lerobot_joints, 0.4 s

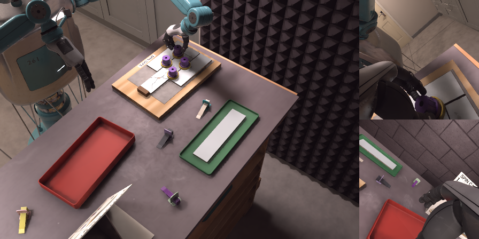R joints 129 18 -79 96 -99 98 -103, 508 -27 250, 0 0 -100, 100 0 0, 96, tips 15 -12 123, 21 106 124, 4 106 125. L joints 123 48 -122 63 128 -115 -149, 476 410 69, 0 0 -100, 95 31 0, 32, tips 15 -23 124, 24 -70 125, 6 -70 125. Torso joints 224. Base. Camera 1371 -375 1130, -47 40 -79, 69 73 -3
{"right_j1.pos": 128.5, "right_j2.pos": 17.5, "right_j3.pos": -79.3, "right_j4.pos": 95.8, "right_j5.pos": -98.9, "right_j6.pos": 98.5, "right_j7.pos": -103.3, "right_grip.pos": 100, "right_thumb_x.pos": 15.0, "right_thumb_y.pos": -12.0, "right_thumb_z.pos": 123.1, "right_index_x.pos": 21.2, "right_index_y.pos": 105.6, "right_index_z.pos": 124.3, "right_middle_x.pos": 4.0, "right_middle_y.pos": 106.3, "right_middle_z.pos": 125.3, "left_j1.pos": 123.2, "left_j2.pos": 48.0, "left_j3.pos": -122.2, "left_j4.pos": 63.1, "left_j5.pos": 128.2, "left_j6.pos": -115.5, "left_j7.pos": -149.1, "left_grip.pos": 34, "left_thumb_x.pos": 15.4, "left_thumb_y.pos": -22.9, "left_thumb_z.pos": 124.5, "left_index_x.pos": 23.9, "left_index_y.pos": -70.4, "left_index_z.pos": 125.2, "left_middle_x.pos": 6.2, "left_middle_y.pos": -70.0, "left_middle_z.pos": 124.8, "t1.pos": 224.2, "forward.pos": 0.0, "left.pos": 0.0, "turn_left.pos": 0.0}

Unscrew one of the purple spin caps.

{"right_j1.pos": 128.5, "right_j2.pos": 17.5, "right_j3.pos": -79.3, "right_j4.pos": 95.8, "right_j5.pos": -98.9, "right_j6.pos": 98.5, "right_j7.pos": -103.3, "right_grip.pos": 100, "right_thumb_x.pos": 15.0, "right_thumb_y.pos": -12.0, "right_thumb_z.pos": 123.1, "right_index_x.pos": 21.2, "right_index_y.pos": 105.6, "right_index_z.pos": 124.3, "right_middle_x.pos": 4.0, "right_middle_y.pos": 106.3, "right_middle_z.pos": 125.3, "left_j1.pos": 123.2, "left_j2.pos": 48.0, "left_j3.pos": -122.2, "left_j4.pos": 63.2, "left_j5.pos": 128.2, "left_j6.pos": -115.5, "left_j7.pos": -149.0, "left_grip.pos": 23, "left_thumb_x.pos": 14.9, "left_thumb_y.pos": -27.2, "left_thumb_z.pos": 124.5, "left_index_x.pos": 23.9, "left_index_y.pos": -63.9, "left_index_z.pos": 125.2, "left_middle_x.pos": 6.2, "left_middle_y.pos": -66.0, "left_middle_z.pos": 124.8, "t1.pos": 224.2, "forward.pos": 0.0, "left.pos": 0.0, "turn_left.pos": 0.0}
